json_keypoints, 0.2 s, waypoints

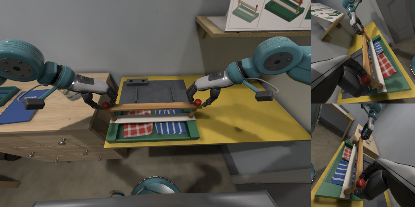R 431 -178 163, -2 0 -100, 41 91 -1, 32, tips 15 23 125, 21 70 125, 5 70 126. L 431 181 162, 1 4 -100, -41 91 4, 31, tips 15 -24 124, 21 -70 125, 5 -71 126. Base. Head -2 52. Camera 184 -3 478, 62 -2 -79, -4 -100 0
{"right": {"points": [433.3, -178.3, 282.9, 420.8, -201.8, 163.0, 441.7, -154.6, 162.7], "thumb": [14.7, 23.4, 124.6], "index": [20.7, 69.9, 125.5], "middle": [4.5, 69.9, 125.6]}, "left": {"points": [429.4, 176.1, 282.3, 420.1, 204.9, 163.4, 441.0, 158.1, 161.5], "thumb": [15.0, -24.1, 123.8], "index": [20.8, -70.1, 125.2], "middle": [4.7, -70.7, 125.6]}, "base": [0.0, 0.0, 0.000], "head": [-0.035, 0.908]}

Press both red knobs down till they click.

{"right": {"points": [433.1, -178.5, 284.4, 420.8, -201.8, 164.5, 441.7, -154.6, 164.3], "thumb": [14.9, 23.1, 124.7], "index": [20.7, 70.3, 125.2], "middle": [4.6, 69.8, 125.7]}, "left": {"points": [429.4, 176.2, 284.3, 420.1, 204.8, 165.4, 441.0, 158.1, 163.5], "thumb": [15.3, -24.0, 123.8], "index": [20.8, -70.2, 125.1], "middle": [4.8, -71.2, 125.6]}, "base": [0.1, 0.0, 0.000], "head": [-0.035, 0.906]}
